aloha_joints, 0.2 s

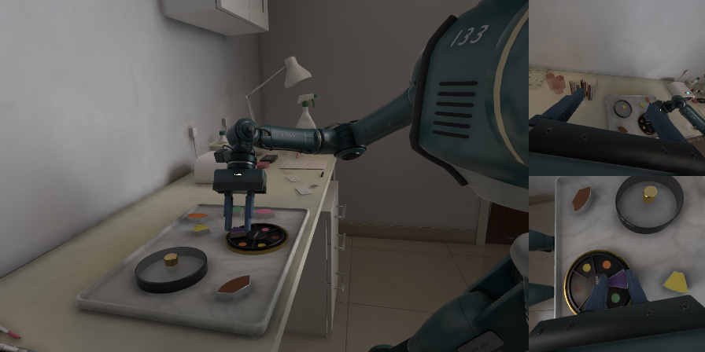R joints 52 36 -52 92 -98 84 -51, 484 -107 43, -4 49 -87, 100 9 0, 31. L joints 11 105 36 137 97 -59 -131, 381 234 423, 83 -29 -47, -29 -95 8, 110. Torso joints 307. Base. Camera 242 510 332, 26 -93 -27, -96 -26 -6
[0.197, 1.833, 0.630, 2.386, 1.693, -1.038, -2.289, 1.00, 0.904, 0.620, -0.913, 1.603, -1.705, 1.460, -0.893, 0.29, 0.307, 0.000, 0.000, 0.000]

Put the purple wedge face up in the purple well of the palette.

[0.197, 1.832, 0.630, 2.386, 1.693, -1.038, -2.289, 1.00, 0.902, 0.619, -0.914, 1.602, -1.708, 1.457, -0.895, 0.41, 0.307, 0.000, 0.000, 0.000]
